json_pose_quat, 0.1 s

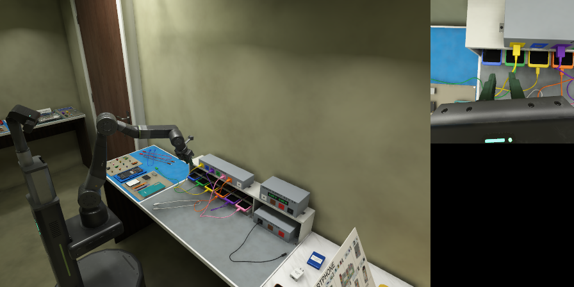R 598 -234 196, 43 6 -90, 14 -99 0, 24. Base. Camera -312 -1365 1013, 64 64 -43, 71 -71 1
{"arm": {"position": [0.598, -0.234, 0.196], "rotation": [0.014, -0.972, -0.068, -0.224], "gripper": 0.024}, "base": [0.000, 0.000, 0.000]}

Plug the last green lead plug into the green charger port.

{"arm": {"position": [0.595, -0.180, 0.186], "rotation": [0.032, -0.965, -0.157, -0.206]}}
